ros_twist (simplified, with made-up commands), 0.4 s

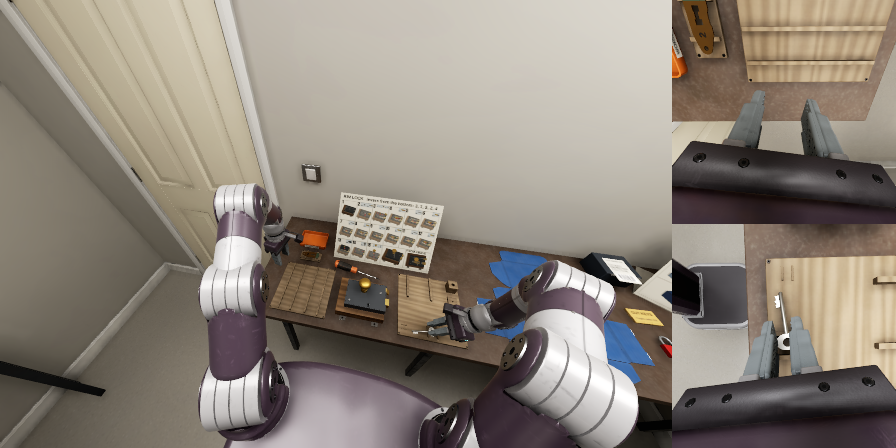R 375 -240 962, 3 52 -85, 98 13 12, 18. L 498 342 1032, 0 0 -100, -98 17 0, 43. Base. Camera 23 17 1746, 69 16 -70, 22 -98 0

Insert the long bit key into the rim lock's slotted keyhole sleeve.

right_twist: {linear: {x: 0.001, y: -0.001, z: -0.015}, angular: {x: 0.01, y: 0.00, z: -0.01}}
right_gripper: {position: 0.018}
left_twist: {linear: {x: 0.000, y: 0.000, z: 0.000}, angular: {x: 0.00, y: 0.00, z: 0.00}}
left_gripper: {position: 0.043}
cmd_vel: {linear: {x: 0.000, y: 0.000}, angular: {z: 0.000}}
